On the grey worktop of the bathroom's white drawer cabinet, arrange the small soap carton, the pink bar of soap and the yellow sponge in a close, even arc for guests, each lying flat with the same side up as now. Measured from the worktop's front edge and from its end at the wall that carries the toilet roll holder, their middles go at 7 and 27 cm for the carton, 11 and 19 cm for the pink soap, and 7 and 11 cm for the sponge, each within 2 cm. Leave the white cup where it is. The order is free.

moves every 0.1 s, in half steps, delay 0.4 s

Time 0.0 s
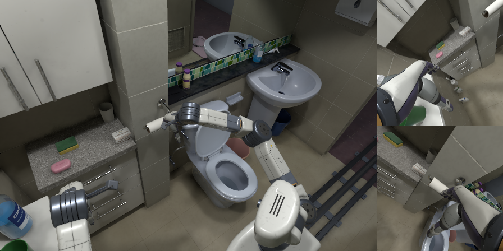C547 R487699426500600500443500582096t515488623i521606624m504606625r487607622l472604602e577684415 L424680331500600500557500418096t515512623i521394624m504394625r487393622l472396602e462669242

hold
B500500497
B500500489
B500500478
B500500466
B500500455
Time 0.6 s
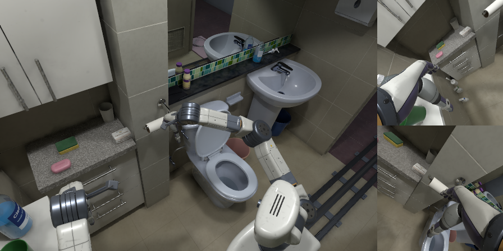C547 R487699426500600500443500582096t515488623i521606624m504606625r487607622l472604602e577684415 L424680331500600500557500418096t515512623i521394624m504394625r487393622l472396602e462669242

B500500445
B500500437
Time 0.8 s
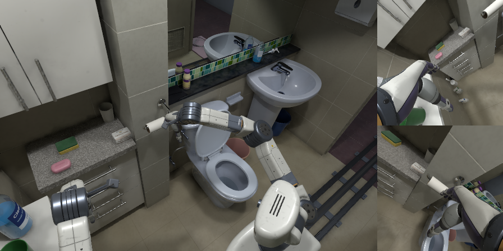C547 R489699428500600500445500583096t515488623i521606624m504606625r487607622l472604602e578684415 L424680333500600500555500417096t515512623i521394624m504394625r487393622l472396602e461669243

B500500430
B500500424
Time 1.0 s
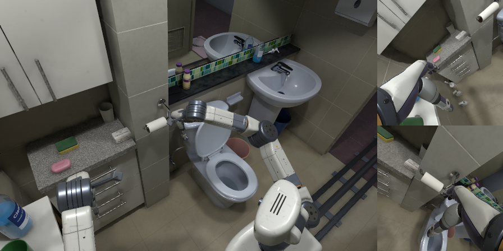C547 R496699432500600500449500586096t515488623i521606624m504606625r487607622l472604602e584684414 L426680342500600500551500414096t515512623i521394624m504394625r487393622l472396602e459669248

B500500420
B500500417
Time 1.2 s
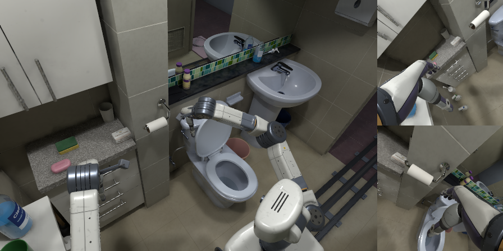C547 R507699439500600500456500590096t515488623i521606624m504606625r487607622l472604602e592684414 L430680354500600500543500410096t515512623i521394624m504394625r487393622l472396602e455669258

B500500417
B500500418
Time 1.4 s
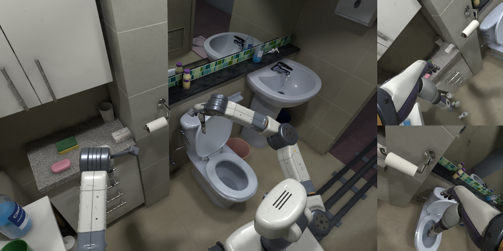C547 R522699445500600500466500594096t515488623i521606624m504606625r487607622l472604602e604684411 L437680369500600500534500406096t515512623i521394624m504394625r487393622l472396602e452669270

B500500420
B500500424
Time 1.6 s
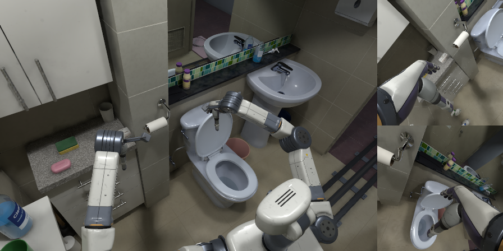C547 R540699450500600500477500597096t515488623i521606624m504606625r487607622l472604602e617684408 L446680385500600500523500403096t515512623i521394624m504394625r487393622l472396602e449669284

B500500430
B500500437
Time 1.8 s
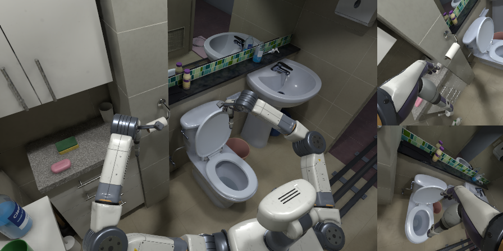C547 R559699454500600500489500599096t515488623i521606624m504606625r487607622l472604602e629684402 L458680400500600500511500401096t515512623i521394624m504394625r487393622l472396602e449669300

B500500445
B500500454
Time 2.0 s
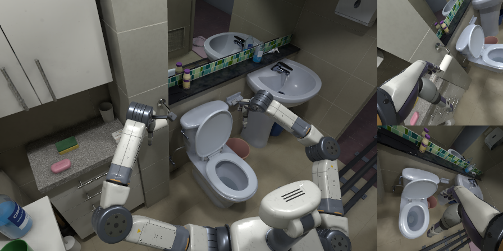C547 R576699455500600500501500600096t515488623i521606624m504606625r487607622l472604602e641684395 L470680413500600500499500400096t515512623i521394624m504394625r487393622l472396602e450669315

B500500466
B500500477
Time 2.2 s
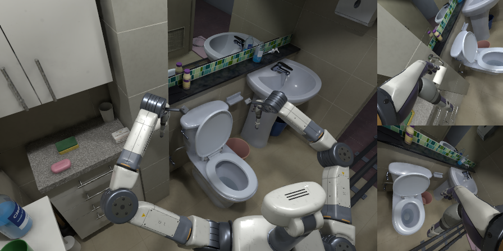C547 R592699454500600500510500599096t515488623i521606624m504606625r487607622l472604602e651684388 L482680423500600500489500401096t515512623i521394624m504394625r487393622l472396602e452669328

B500500489
hold
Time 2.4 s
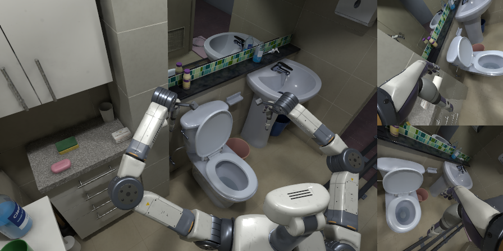C547 R604699452500600500518500598096t515488623i521606624m504606625r487607622l472604602e658684381 L492680430500600500482500402096t515512623i521394624m504394625r487393622l472396602e455669338

hold
hold
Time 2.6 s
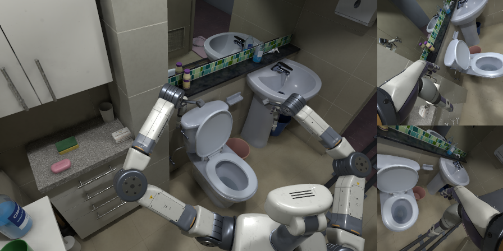C547 R611699451500600500522500597096t515488623i521606624m504606625r487607622l472604602e662684377 L498680433500600500477500403096t515512623i521394624m504394625r487393622l472396602e457669344

hold
L476510496499496502500t500498501i500502501m500502500r500502500l500502501
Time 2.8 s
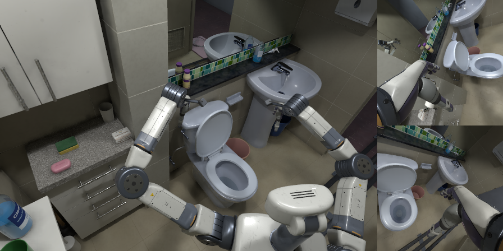C547 R613699451500600500524500597096t515488623i521606624m504606625r487607622l472604602e664684375 L499680434500600500476500403096t515512623i521394624m504394625r487393622l472396602e458669347

L445520491498490504500t500489501i500512501m500512500r500512500l500509505
L417530485500486504500t500489501r500512500l500508504
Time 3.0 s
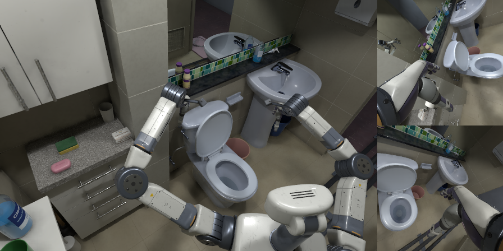C547 R612699451500600500523500597096t515488623i521606624m504606625r487607622l472604602e664684375 L499680434500600500476500403096t515512623i521394624m504394625r487393622l472396602e458669347

L405534482500484504500t500494500i500505500m500511500r500510500l500507503
L399538481499482506500t500496500i500503500
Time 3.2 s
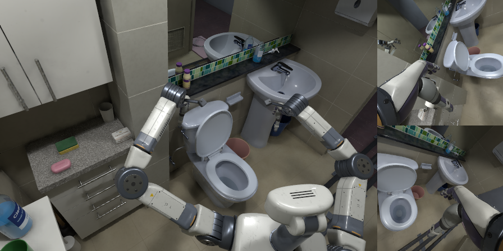C547 R612699451500600500523500597096t515488623i521606624m504606625r487607622l472604602e664684375 L499680434500600500476500403096t515512623i521394624m504394625r487393622l472396602e458669347

L396538482497482507500t500492501i500504500m500502500r500502500
L396538482497482507500t500497500i500503500l500498499
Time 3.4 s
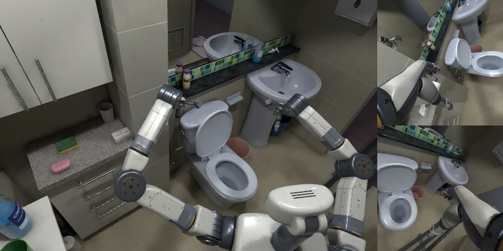C547 R613699451500600500523500597096t515488623i521606624m504606625r487607622l472604602e664684375 L492682433498600499481499402090t515506624i521402626m504401625r488400622l472400605e456672346

L396538482499482508500t500493500i500502500m500502500
L394538481499480508500t500502500i500499500m500500499
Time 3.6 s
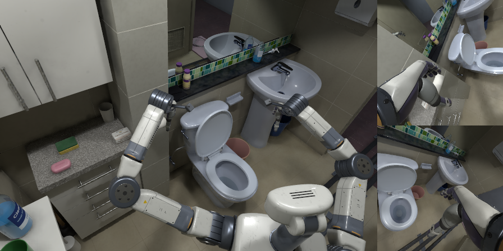C547 R612699451500600500523500597096t515488623i521606624m504606625r487607622l472604602e664684375 L482686431497600500486499401081t515502624i521405625m504407625r488406622l472407608e452678343

L394538481499482508500m500499500e481574503
L396538482497482507500m500499500e488546484
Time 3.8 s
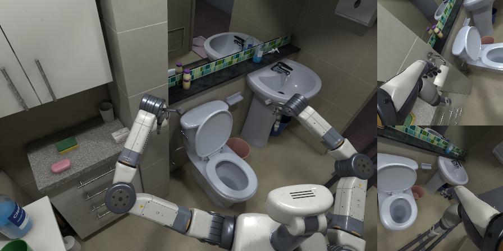C547 R612699451500600500523500597096t515488623i521606624m504606625r487607622l472604602e664684375 L472689429495600499492498400075t515497625i521408626m504408625r488407622l473409608e449685342

L396538482497482507500e491522461
L393536479499480508500e494498449
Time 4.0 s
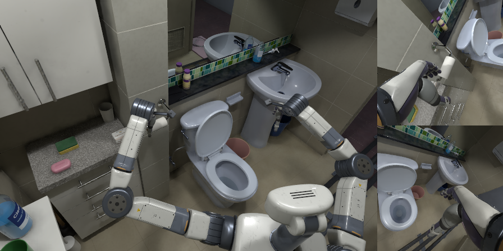C547 R612699451500600500523500597096t515488623i521606624m504606625r487607622l472604602e664684375 L462693427493600498499498400072t515495625i521409626m504408625r488407622l473409609e446692341

L396536478499482508500
L395538480499482508500
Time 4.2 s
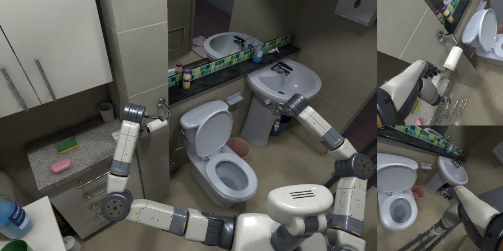C547 R612699451500600500523500597096t515488623i521606624m504606625r487607622l472604602e664684375 L451697425491600497505498400075t515498625i521408626m504408625r488407622l473409609e444700342

L394540481499482506500
L396538482499480506500
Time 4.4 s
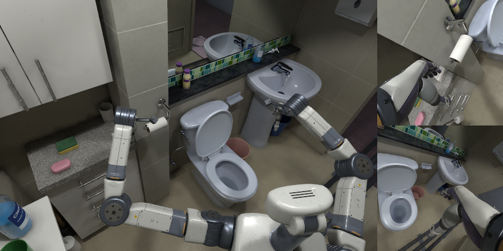C547 R612699451500600500523500597096t515488623i521606624m504606625r487607622l472604602e664684375 L441701423489599496511497401076t515498625i521408626m504408625r488407622l473409609e443702339

L396538482499480506500
L398536483499482508500
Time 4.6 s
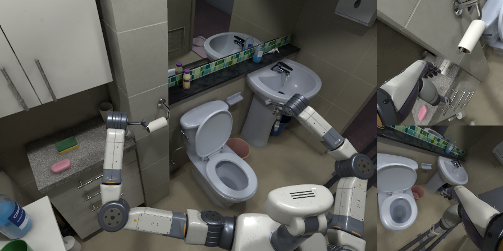C547 R612699450500600500523500597096t515488623i521606624m504606625r487607622l472604602e664684375 L430705421487599494518497402076t515499625i521408626m504408625r488407622l473409609e442702334

L396538482499482508500
L396538482499482508500
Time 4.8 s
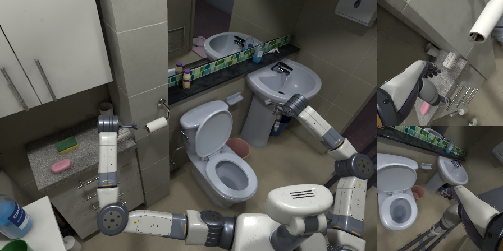C547 R612699451500600500523500597096t515488623i521606624m504606625r487607622l472604602e664684375 L420709419486599493524497403076t515499625i521408626m504408625r488407622l473409609e442702330

L396538482499482506500
L396536482499482506500
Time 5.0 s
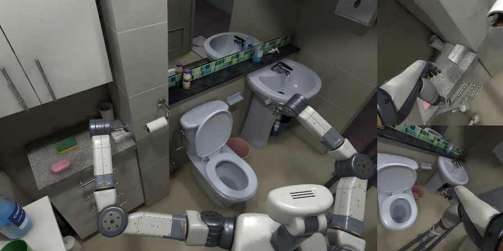C547 R612699451500600500523500597096t515488623i521606624m504606625r487607622l472604602e664684375 L409712417485598492531497405076t515499625i521408626m504408625r488407622l473409609e442701328

L398536483499482508500
L400536484499482508500
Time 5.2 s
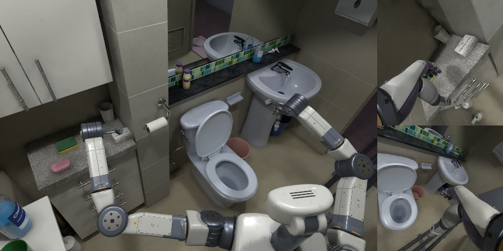C547 R612699451500600500523500597096t515488623i521606624m504606625r487607622l472604602e664684375 L399716415483598490537497407076t515499625i521408626m504408625r488407622l473409609e442702328

L407534487499484506500
L417528489499486506500
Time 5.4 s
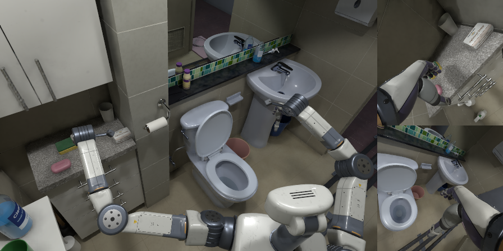C547 R612699451500600500523500597096t515488623i521606624m504606625r487607622l472604602e664684375 L388720413482598489542497409076t515499625i521408626m504408625r488407622l473409609e442702329

L430526491499488506500
L449518492499490506500
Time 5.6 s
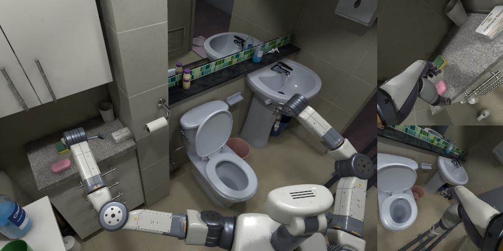C547 R612699451500600500523500597096t515488623i521606624m504606625r487607622l472604602e664684375 L380723412481597487547498412076t515499625i521408626m504408625r488407622l473409609e442703332

L465514495e505498533
L475510498499496502500e508488526
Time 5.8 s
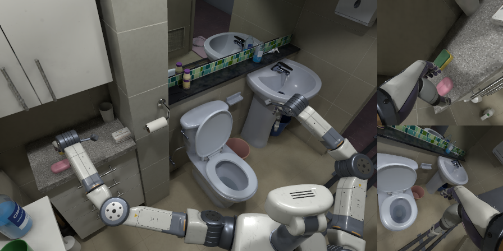C547 R612699451500600500523500597096t515488623i521606624m504606625r487607622l472604602e664684375 L369727409480597486553499415076t515499625i521408626m504408625r488407622l473409609e442705337

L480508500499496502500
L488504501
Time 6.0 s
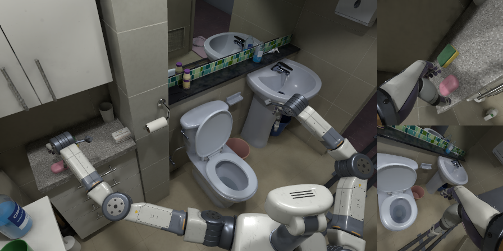C547 R612699451500600500523500597096t515488623i521606624m504606625r487607622l472604602e664684375 L362729408478596485556499417076t515499625i521408626m504408625r488407622l473409609e443707343

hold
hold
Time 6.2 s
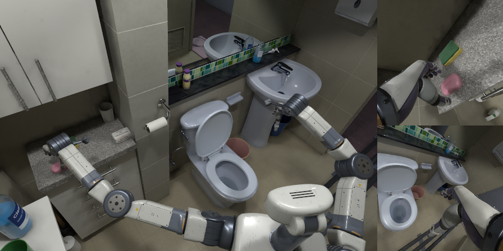C547 R612699451500600500523500597096t515488623i521606624m504606625r487607622l472604602e664684375 L359731408478596484558500418076t515499625i521408626m504408625r488407622l473409609e443707346

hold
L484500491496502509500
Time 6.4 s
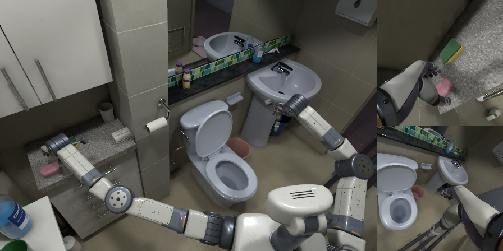C547 R612699451500600500524500597096t515488623i521606624m504606625r487607622l472604602e664684375 L357731407478596483559500419076t515499625i521408626m504408625r488407622l473409609e444706348

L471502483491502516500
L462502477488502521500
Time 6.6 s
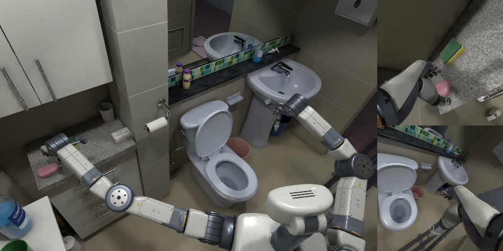C547 R612699451500600500523500597096t515488623i521606624m504606625r487607622l472604602e664684375 L357731407478596483559500419076t515499625i521408626m504408625r488407622l473409609e444705349

L462502477487502520500
L465502480489502519500
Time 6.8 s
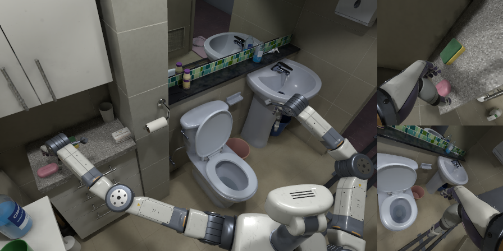C547 R612699451500600500523500597096t515488623i521606624m504606625r487607622l472604602e664684375 L357731407477596483559500419076t515499625i521408626m504408625r488407622l473409609e444705349

L471502483491502516500
L484500491
